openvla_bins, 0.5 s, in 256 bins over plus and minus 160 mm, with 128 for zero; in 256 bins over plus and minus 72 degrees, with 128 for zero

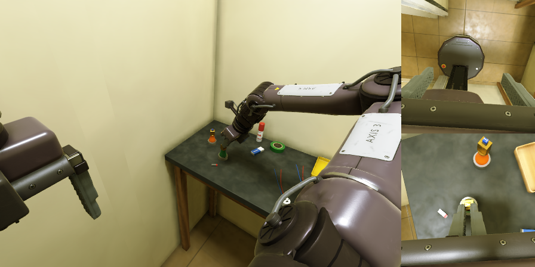R 102 40 805, -31 53 79, 75 -37 54, 7. L -167 114 202, 0 83 55, 61 -44 66, 110. Camera 563, 0 -83 -56

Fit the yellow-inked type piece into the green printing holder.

128 128 128 128 128 128 65 128 128 128 128 128 128 255
